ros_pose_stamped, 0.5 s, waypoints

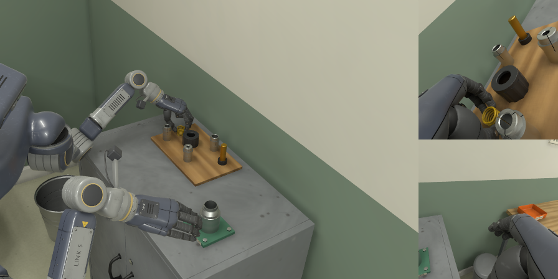R 474 -39 277, 17 50 -85, 98 -2 18, 96, tips 15 -12 123, 21 106 124, 4 106 125, -13 107 122, -28 104 102. L 360 669 37, 24 5 -97, -97 -5 -24, 23, tips 15 -28 124, 23 -67 125, 6 -66 125, -10 -40 61, -21 -40 55. Base. Camera 630 -848 1079, -9 81 -58, 99 15 6
right_pose: {position: {x: 0.4738, y: -0.0390, z: 0.2774}, orientation: {x: -0.671, y: -0.689, z: -0.248, w: 0.120}}
right_gripper: {position: 0.0960}
right_thumb: {thumb_x: 0.0149, thumb_y: -0.0120, thumb_z: 0.1231}
right_index: {index_x: 0.0211, index_y: 0.1056, index_z: 0.1242}
right_middle: {middle_x: 0.0039, middle_y: 0.1063, middle_z: 0.1253}
right_ring: {ring_x: -0.0126, ring_y: 0.1067, ring_z: 0.1216}
right_little: {little_x: -0.0282, little_y: 0.1044, little_z: 0.1022}
left_pose: {position: {x: 0.3603, y: 0.6686, z: 0.0375}, orientation: {x: -0.723, y: 0.680, z: -0.072, w: 0.101}}
left_gripper: {position: 0.0229}
left_thumb: {thumb_x: 0.0153, thumb_y: -0.0282, thumb_z: 0.1239}
left_index: {index_x: 0.0235, index_y: -0.0666, index_z: 0.1253}
left_middle: {middle_x: 0.0060, middle_y: -0.0657, middle_z: 0.1251}
left_ring: {ring_x: -0.0099, ring_y: -0.0405, ring_z: 0.0611}
left_little: {little_x: -0.0208, little_y: -0.0401, little_z: 0.0551}
base: {forward: 0.0000, left: 0.0000, turn_left: 0.000}

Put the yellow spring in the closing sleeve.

right_pose: {position: {x: 0.4742, y: -0.0392, z: 0.2773}, orientation: {x: -0.671, y: -0.689, z: -0.249, w: 0.120}}
left_pose: {position: {x: 0.3648, y: 0.6564, z: 0.0748}, orientation: {x: -0.723, y: 0.680, z: -0.072, w: 0.101}}
left_gripper: {position: 0.0085}
left_thumb: {thumb_x: 0.0163, thumb_y: -0.0392, thumb_z: 0.1209}
left_index: {index_x: 0.0225, index_y: -0.0603, index_z: 0.1239}
left_middle: {middle_x: 0.0060, middle_y: -0.0604, middle_z: 0.1237}
left_ring: {ring_x: -0.0099, ring_y: -0.0415, ring_z: 0.0575}
left_little: {little_x: -0.0213, little_y: -0.0411, little_z: 0.0512}
